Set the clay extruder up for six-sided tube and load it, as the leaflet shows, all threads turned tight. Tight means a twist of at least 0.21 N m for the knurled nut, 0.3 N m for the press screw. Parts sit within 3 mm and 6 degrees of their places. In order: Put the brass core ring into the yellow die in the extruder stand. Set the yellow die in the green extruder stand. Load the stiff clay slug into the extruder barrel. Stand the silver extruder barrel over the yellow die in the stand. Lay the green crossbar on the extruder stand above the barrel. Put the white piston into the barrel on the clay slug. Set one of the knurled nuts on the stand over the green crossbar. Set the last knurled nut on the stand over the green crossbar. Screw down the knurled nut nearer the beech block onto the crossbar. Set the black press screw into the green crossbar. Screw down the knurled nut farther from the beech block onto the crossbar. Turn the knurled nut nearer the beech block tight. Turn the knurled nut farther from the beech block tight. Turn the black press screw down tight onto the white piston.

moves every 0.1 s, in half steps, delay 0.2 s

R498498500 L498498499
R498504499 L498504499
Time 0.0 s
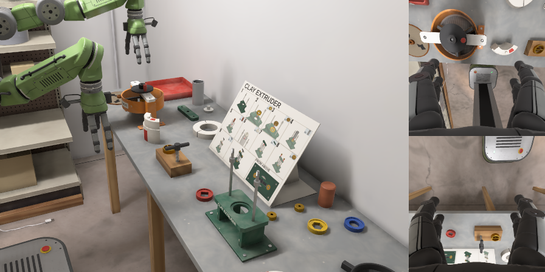C528 R422638511500600500452500588126t518426647i518574647m482574647r482426647e350601501 L433610635500600500548500412126t518574647i518426647m482426647r482574647e362562609

R498518499e502520500 L498518500e502520501
R498534500e502536500 L496536501e500536502
R498546500e502546500 L496546499e500544500
R498550500e500548500 L498548499e500546500
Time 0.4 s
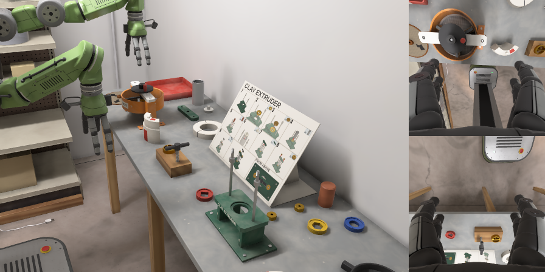C528 R422641511500600500452500588126t518426647i518574647m482574647r482426647e350603501 L433613635500600500548500412126t518574647i518426647m482426647r482574647e362564609

R498546500e502546500 L498544500e502546501
R498534499e502540500 L498534500e502540501
R498518499e502524501 L498516499e502524501
hold
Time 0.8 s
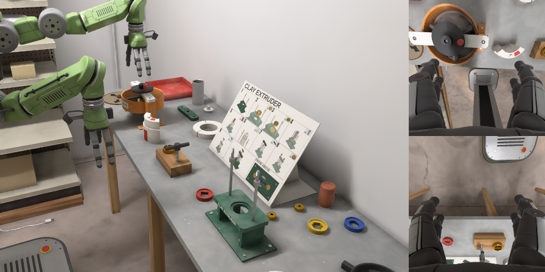C528 R422651511500600500452500588126t518426647i518574647m482574647r482426647e350613501 L433624635500600500548500412126t518574647i518426647m482426647r482574647e362574609

hold
hold
hold
R502498501 L498500500
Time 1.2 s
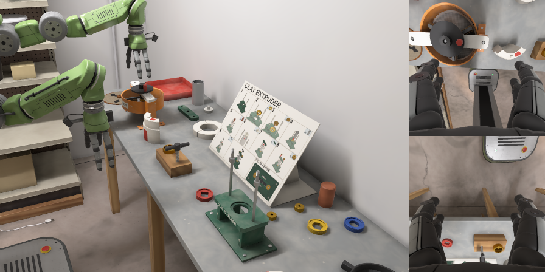C528 R422653511500600500452500588126t518426647i518574647m482574647r482426647e350616501 L433625635500600500548500412126t518574647i518426647m482426647r482574647e362577609

R520496513500502500500t500506500i500494500m500494500r500506500
R542492526t500512500i500489500m500489500r500511500
R562490540500504500500t500511500i500489500m500489500r500511500
R577486548500506500500t500509499i500489499m500489499r500511499
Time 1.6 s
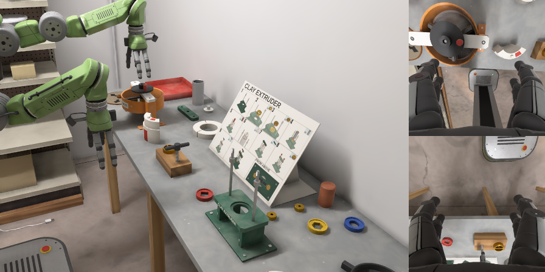C528 R425652513500600500453500588125t518430647i518570647m482570647r482430647e352616501 L433625635500600500548500412126t518574647i518426647m482426647r482574647e362577609

R581486551500506498500t500506500i500489500m500489500r500511500
R581486551501506498500t500505500i500489500m500489500r500511500
R579484550501506498500t500506500i500488500m500488500r500512500
R574484547501504498500t500507500i500489500m500489500r500511500
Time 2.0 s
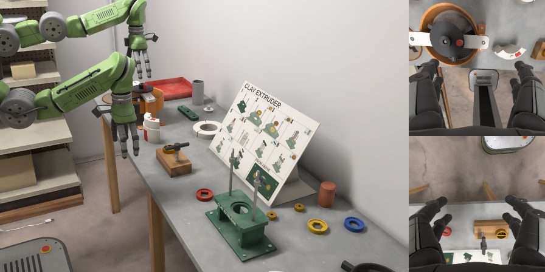C528 R443650523499600499456500590098t518442647i518556647m482556647r482444647e370614505 L433625635500600500548500412126t518574647i518426647m482426647r482574647e362577609

R559488536501504498500t500508500i500489500m500489500r500511500
R542490526t500508500i500490500m500490500r500510500
R520494515t500508500i500495500m500495500r500505500
Rt500509500i500496500m500496500r500504500
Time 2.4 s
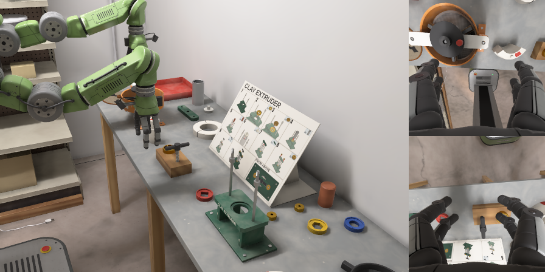C528 R458647532499600500459500591077t518450647i518543647m482543647r482457647e387610511 L433625635500600500548500412126t518574647i518426647m482426647r482574647e362577609

Rt500509500
Rt500502500i500491499m500491499r500509499
Rt500512498i500477495m500477495r500523495
Rt500502500i500497500m500497500r500503500
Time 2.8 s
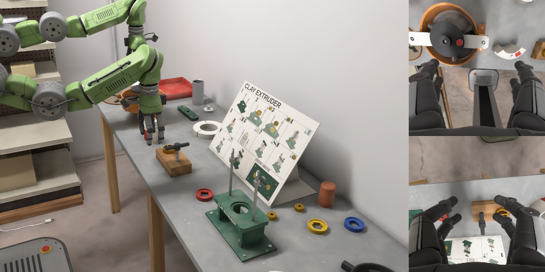C528 R459647534500600500459500591061t518461647i518538647m482538647r482462647e390610513 L433625635500600500548500412126t518574647i518426647m482426647r482574647e362577609

Ri500507501m500507501r500493501
R496498499i500513502m500513502r500487502
hold
hold
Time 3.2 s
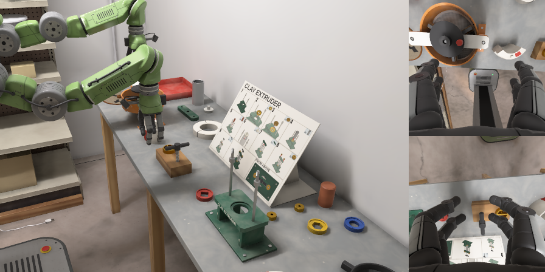C528 R460647534500600500459500591053t518464647i518532646m482532646r482468646e389610512 L433625635500600500548500412126t518574647i518426647m482426647r482574647e362577609

hold
hold
B501497501
B504490503
B509479507
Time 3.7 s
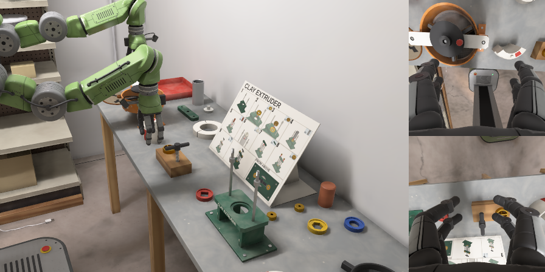C528 R459647533500600500459500591058t518463647i518537646m482537646r482463646e389610512 L433625635500600500548500412126t518574647i518426647m482426647r482574647e362577609

B514468511
B517458514
B520451515
B523446517
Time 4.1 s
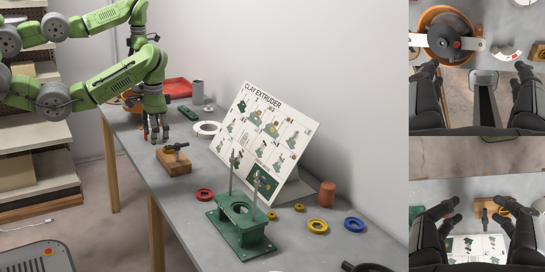C528 R465646532501600500457501591058t518463647i518537646m482537646r482463646e397610508 L437625633500600500550499413126t518574647i518426647m482426647r482574647e368577604

B524444518
B524445518
B523447518
B521451517
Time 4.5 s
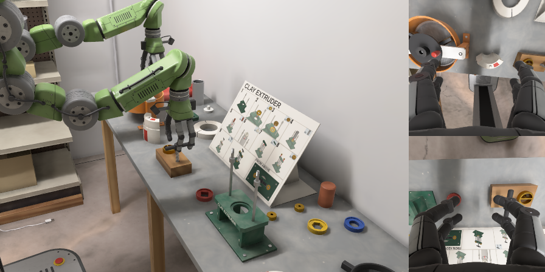C528 R486647523500600500453500588058t518463647i518537646m482537646r482463646e418610497 L453625623500600500554500416126t518574647i518426647m482426647r482574647e384577592

B518457514
B514465511
B510474508
B506485505
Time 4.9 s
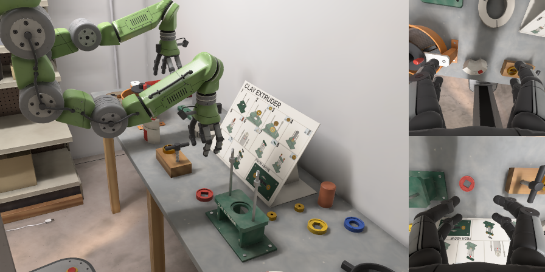C528 R506647518500600500449500586058t518463647i518537646m482537646r482463646e438610489 L467625615500600500558500419126t518574647i518426647m482426647r482574647e399577581

B503494502
B502493502
B504483505
B507471509
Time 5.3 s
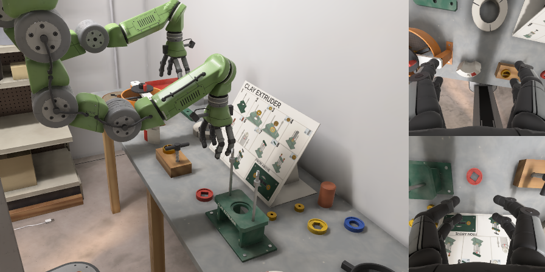C528 R512647516500600500447500585058t518463647i518537646m482537646r482463646e445610485 L472625613500600500560500420126t518574647i518426647m482426647r482574647e405577577

B510461511
B513453512
B514448514
B515445516
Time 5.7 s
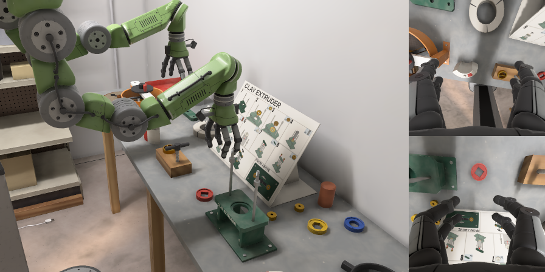C528 R519646513501600500445501584058t518463647i518537646m482537646r482463646e455610480 L477625609500600499562499421126t518574647i518426647m482426647r482574647e412577571

B515444516
B515444516
B514447515
B513452514
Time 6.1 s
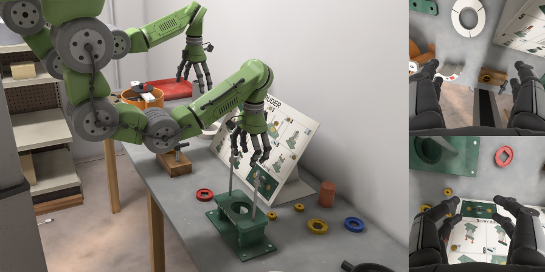C528 R540647504500600500441500581058t518463647i518537646m482537646r482463646e475610469 L493625598500600500565500424126t518574647i518426647m482426647r482574647e428577558

B511458512
B509466509
B507476507
B504486504
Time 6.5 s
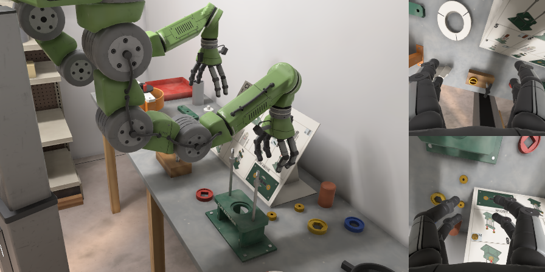C528 R557647498500600500438500578058t518463647i518537646m482537646r482463646e494610460 L506625589500600500568500427126t518574647i518426647m482426647r482574647e443577547

hold
hold
hold
hold
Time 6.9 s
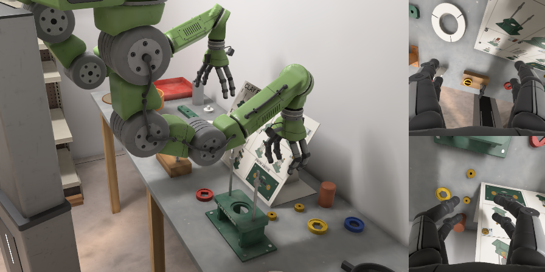C528 R563647496500600500437500578058t518463647i518537646m482537646r482463646e500610457 L511625587500600500569500428126t518574647i518426647m482426647r482574647e448577543

hold
R522498480500502500500 L486514487500488500500t500498500i500502500m500502500r500498500
R542496462500504500500 L465530478500476500500t500493500i500507500m500507500r500493500
R556508446500506500500 L454538473500470500500t500488500i500512500m500512500r500488500
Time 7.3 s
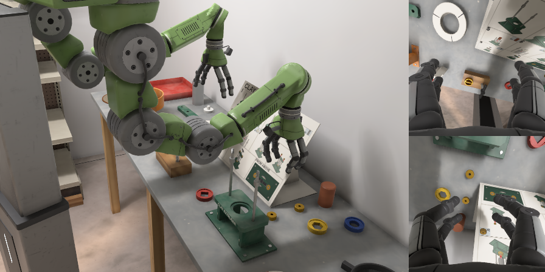C528 R562647496500600500437500578058t518463647i518537646m482537646r482463646e500610458 L510625588500600500569500428126t518574647i518426647m482426647r482574647e448577544

R566522437500506500500 L449540472500468500500t500489500i500511500m500511500r500489500
R568540437500506498500 L449544472500466500500t500491500i500511500m500511500r500489500
R566554442501506498500 L449546472500466500500t500494500i500511500m500511500r500489500
R555570451501506498500 L451544471499468502500t500495500i500511500m500511500r500489500
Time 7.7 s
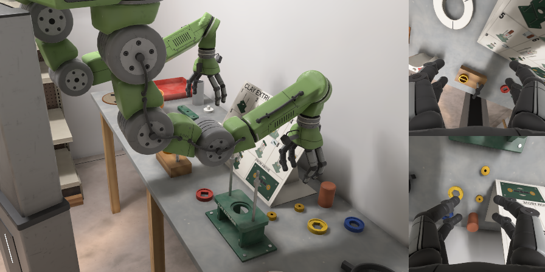C528 R574649485499600500440500580058t518463647i518537646m482537646r482463646e507610455 L502633582500600500583500444110t518563647i518437647m482437647r482563647e440587538

R542578462500504498500 L451544471499468502500t500495500i500511500m500511500r500489500
R523570478500504498500 L449544472498466500500t500494500i500511500m500511500r500489500
R508554490 L449544472500466500500t500492500i500511500m500511500r500489500
R500528498 L450544474500466500500t500492500i500512500m500512500r500488500
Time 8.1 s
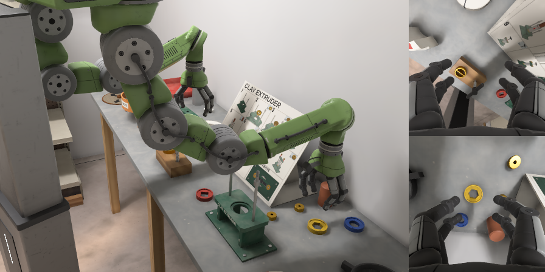C528 R587664475499600500443499582058t518463647i518537646m482537646r482463646e514613452 L491643576500600500594500467090t518555647i518450647m482450647r482550647e430597531

L449544472500468500500t500491500i500511500m500511500r500489500
R498498500 L449544472498468500500t500491500i500505500m500505500r500495500
L451544471498468500500t500491500i500505500m500505500r500495500
L459538476500472502500t500490500
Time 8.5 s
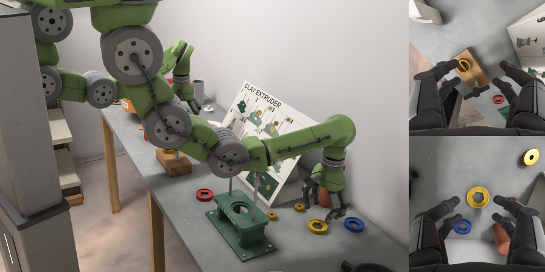C528 R588672473499600500444500583058t518463647i518537646m482537646r482463646e515614451 L481652570501600501600499492067t518546647i518463647m482463647r482537647e420606524

L468530481500478502500t500493499i500514497m500514497r500486497
L481516490500488500500t500498500i500501500m500501500r500499500
Lt500496499i500504499m500504499r500496499
L498500499t500499500i500494501m500494501r500506501
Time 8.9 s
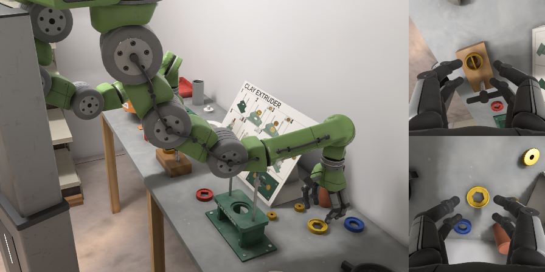C528 R588672473500600500444500583058t518463647i518537646m482537646r482463646e515614451 L472661565500600500599500514049t518534647i518469647m482469647r482531647e411612518

hold
hold
hold
R496496499 L496498501
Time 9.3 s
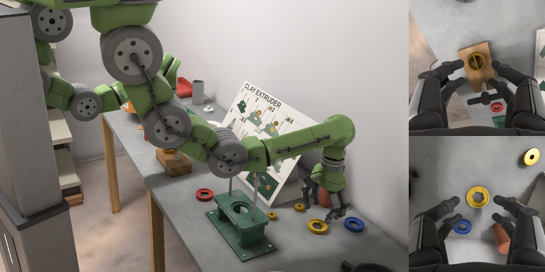C528 R588672473500600500444500583058t518463647i518537646m482537646r482463646e515614451 L471662564500600500599500515047t518532646i518469646m482469646r482531646e411613518

hold
L496498499
R498498500
Re498486500
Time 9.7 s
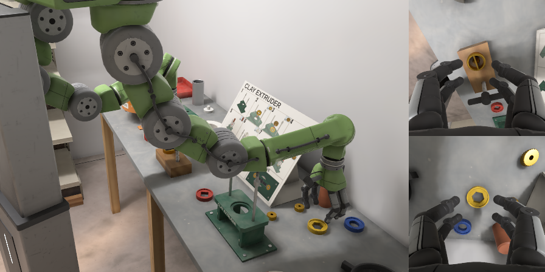C528 R588672473500600500444500583058t518463647i518537646m482537646r482463646e514614451 L471661564500600500599500515049t518533646i518468647m482468647r482532647e411613518

hold
L496508501500498500500
L496526501
L496542501
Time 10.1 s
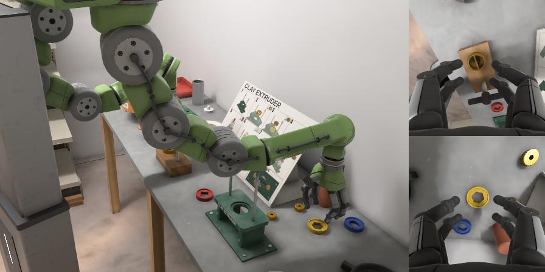C528 R588672473500600500444500583058t518463647i518537646m482537646r482463646e514614451 L471662564500600500599500515049t518533646i518468647m482468647r482532647e410613518

L498550499
L498546499t500495500i500505500m500505500r500495500
L498536499
L498520500t500495500i500505500m500505500r500495500
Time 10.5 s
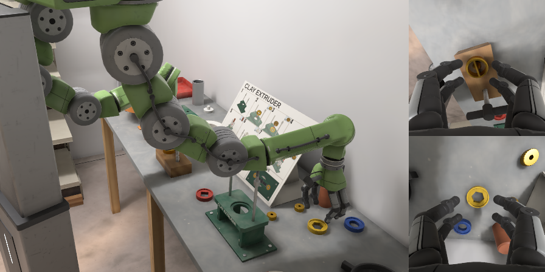C528 R588672473500600500444500583058t518463647i518537646m482537646r482463646e514613451 L471671564500600500599500516049t518532646i518468647m482468647r482532647e410616517

L496508501t500495500i500505500m500505500r500495500
Lt500495500i500505500m500505500r500495500
Lt500495500i500505500m500505500r500495500
Lt500495500i500505500m500501500r500499500
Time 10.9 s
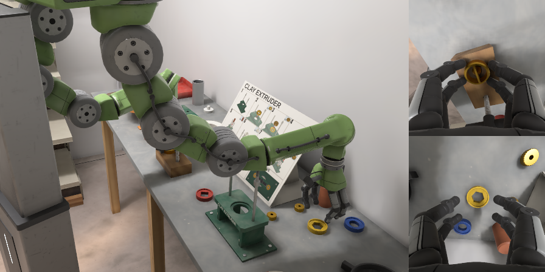C528 R588672473500600500444500583058t518463647i518537646m482537646r482463646e514613451 L471675564500600500599500516036t518526646i518474647m482474647r482526647e410618517

Lt500499500i500501500m500501500r500499500
L498500499t500495499i500508498m500509498r500491498
L498490499t500491497i500513496m500515496r500485496
L498472499t500490496i500514495m500516495r500485495
L496450499500498500500m500514495
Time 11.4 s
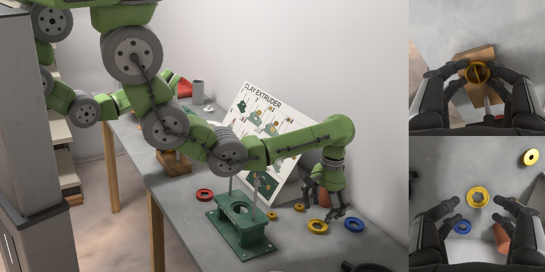C528 R588672473500600500444500583058t518463647i518537646m482537646r482463646e514613451 L471675564500600500599500516030t519523647i518477647m482476647r482524647e410618517

L491430498500490500500
L487422497500482500500t500490497i500515495m500516495r500484495
L483424498500474500500t500489496i500517494m500518494r500482494
L481436497498472500500t499487496i500519493m500520493r500480493
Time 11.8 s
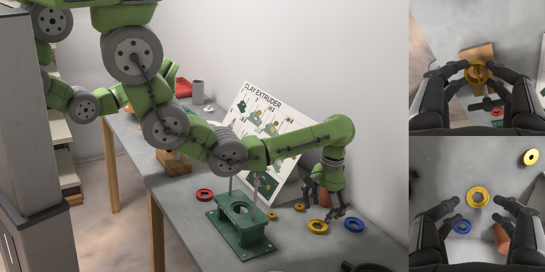C528 R588672473500600500444500583058t518463647i518537646m482537646r482463646e514613451 L470663564500600501598500521028t519522646i518478646m482477646r482524646e409615517

L481450497498472500500
L487468497498480500500t499488496
L494486500500490500500
hold
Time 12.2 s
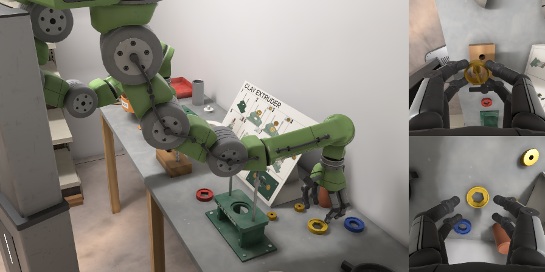C528 R588672473500600500444500583058t518463647i518537646m482537646r482463646e514613451 L466651563501600500592499540028t519521646i518478646m482477646r482523646e408609516

L498500499500500502500
L498498499
hold
hold
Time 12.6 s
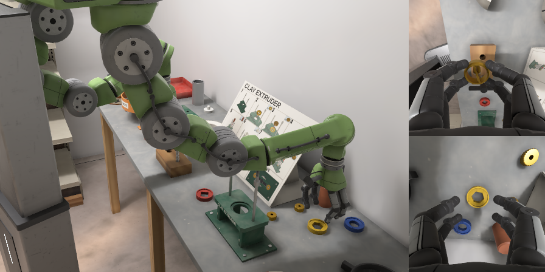C528 R588672473500600500444500583058t518463647i518537646m482537646r482463646e514613451 L466650563500600500591500542028t519522646i518478646m482477646r482523646e408609516

R494514501
R492532502
R494546501
R494554500t500503500i500497500m500497500r500503500
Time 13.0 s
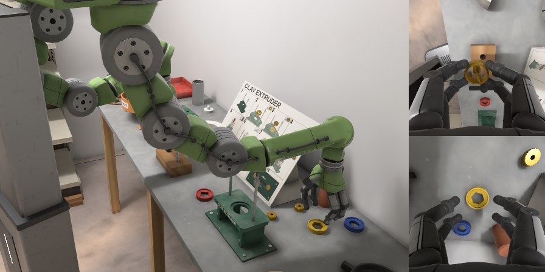C528 R588674474500600500444500583058t518463647i518537646m482537646r482463646e514614451 L466650563500600500591500542028t519522646i518478646m482477646r482523646e408608516

R486560495t500505500i500495500m500495500r500505500
R501500498500500500500t500505500 L501498498
Rt500505500i500495500m500495500r500505500
Rt500505500i500495500m500495500r500505500
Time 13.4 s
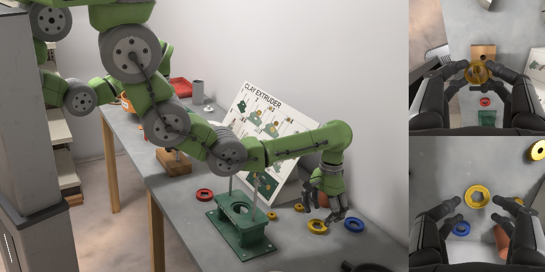C528 R589676475502600501444501583052t518466647i518534646m482534646r482466646e515614451 L465650563500600500591500542028t519522646i518478646m482477646r482523646e408608516

Rt500505500i500495500m500495500r500505500
Rt500506500i500495500m500495500r500505500
R502496500500500500500t500506500i500495500m500495500r500505500
R503490503t500505500i500495500m500495500r500505500
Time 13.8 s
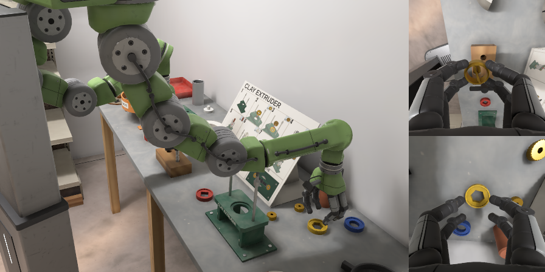C528 R589676475502600500444501583040t518472647i518529647m482529647r482471647e515614451 L465650563500600500591500542028t519522646i518478646m482477646r482523646e408609516

R503484505t500505500i500495500m500495500r500505500
R499484504t500505500i500495500m500495500r500505500
R496488501t500505500i500495500m500495500r500505500
Rt500505500i500495500m500495500r500505500
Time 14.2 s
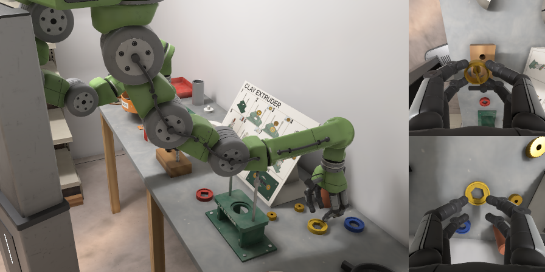C528 R591674475502600500444501583028t518479647i518523646m482523646r482477646e515614452 L466650563499600500591500542028t519522646i518478646m482477646r482523646e408608516

Rt500505500i500495500m500495500r500505500
Rt500505500i500495500m500495500r500505500
Rt500505500i500495500m500495500r500505500
Rt500505500i500495500m500495500r500505500
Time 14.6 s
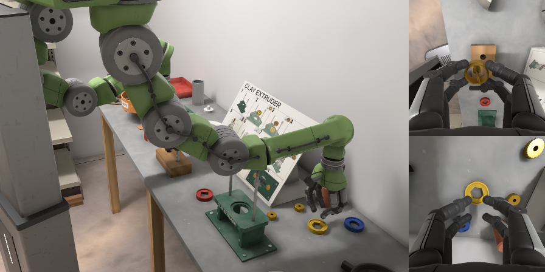C528 R590673476502600500444501583016t518485647i518517647m482517647r482483647e515613452 L466650563500600500591500542028t519522646i518478646m482477646r482523646e408608516

Rt500505500i500495500m500495500r500505500
Rt500505500i500495500m500495500r500505500
Rt500505500i500495500m500495500r500505500
Rt500495500i500502500m500502500r500498500
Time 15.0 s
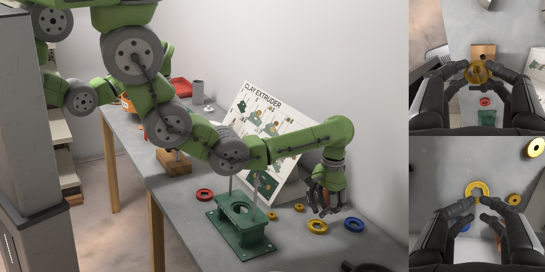C528 R590673476502600500444501583004t518491647i518512647m482512647r482488647e515613452 L466650563500600500591500542028t519522646i518478646m482477646r482523646e408608516

Rt500488500i500509500m500509500r500491500
Rt500483500i500515500m500515500r500485500
Rt500482500i500518500m500518500r500482500
Rt500482500i500519500m500519500r500481500
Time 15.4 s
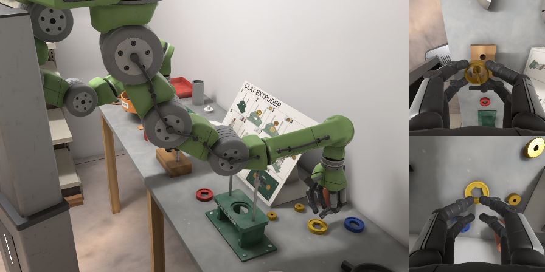C528 R590673476502600500444501583012t518486647i518514647m482514647r482486647e515613452 L466650563500600500591500542028t519522646i518478646m482477646r482523646e408608516

Rt500482500i500519500m500519500r500481500
hold
Rr500492500
hold
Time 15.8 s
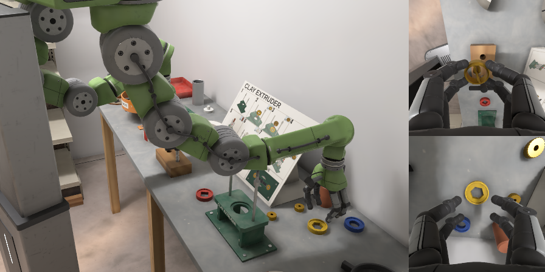C528 R590673476502600500444501583056t518464647i518536647m482535647r482465647e515613452 L466650563500600500591500542028t519522646i518478646m482477646r482523646e408608516

hold
R498494499m500501500
R498482500499500502500
R498472499499500504500t500503500i500497500m500497500r500503500
R493474496i500496500m500495500r500504500 Li501518494m501519493r501480493
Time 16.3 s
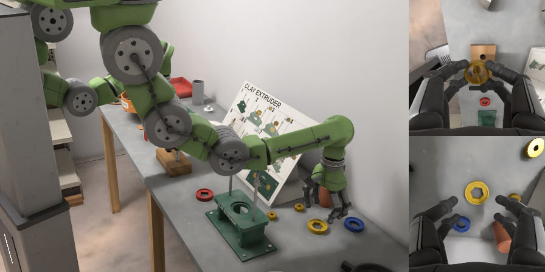C528 R590673476502600501444501583065t518460647i518540647m482540647r482460647e515613452 L466650563500600500591500542028t519522646i518478646m482477646r482523646e408608516

R488486495t500508499i500488499m500488499r500512499
R485504491t500501500i500498500m500498500r500502500
R483516492m500501500
R488514495
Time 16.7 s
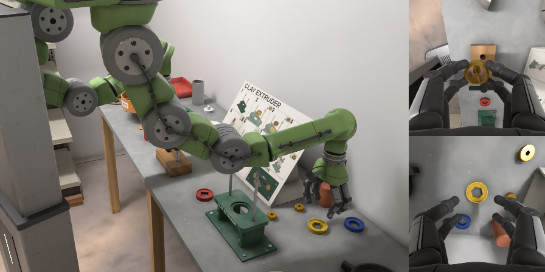C528 R589668475500600500444500583057t518463647i518536647m482536647r482464647e515612452 L466650563500600500591500542028t519522646i518478646m482477646r482523646e408608516

Rt500499500
hold
hold
R498516499
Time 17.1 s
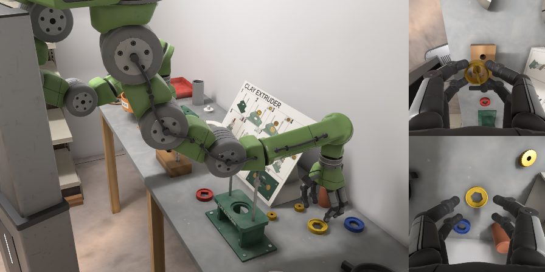C528 R587671474500600500444500583057t518463647i518536647m482536646r482464647e514614451 L466650563500600500591500542028t519522646i518478646m482477646r482523646e408608516

R498534499
R498548499
R495558497t500503500i500497500m500497500r500503500
R490562492t500505500i500495500m500495500r500505500
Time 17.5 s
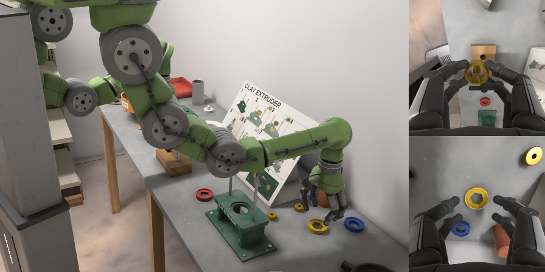C528 R588675474501600500444501583058t518463647i518536647m482536646r482464647e514614451 L465650563500600500591500542028t519522646i518478646m482477646r482523646e408608516

R501500498500500500500t500505500r500505500
Rt500505500i500495500m500495500r500505500
Rt500506500i500495500m500495500r500505500
Rt500506500i500495500m500495500r500505500
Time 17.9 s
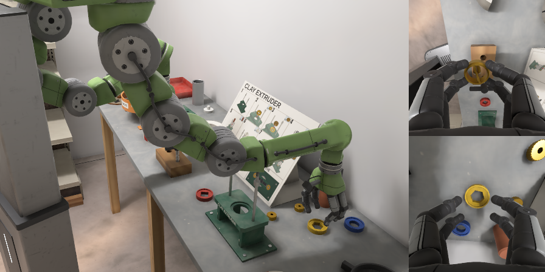C528 R589676475503600500444501583049t518468647i518532647m482532647r482468647e515614451 L465650563500600500591500542028t519522646i518478646m482477646r482523646e408608516

Rt500506500i500495500m500495500r500505500
R504496499500500500500t500506500i500495500m500495500r500505500 Li501518494m501519493r501480493
R505490503t500506500i500495500m500495500r500505500 Li501518494m501519493r501480493
R503484505t500506500i500495500m500495500r500505500 Li501518494m501519493r501480493
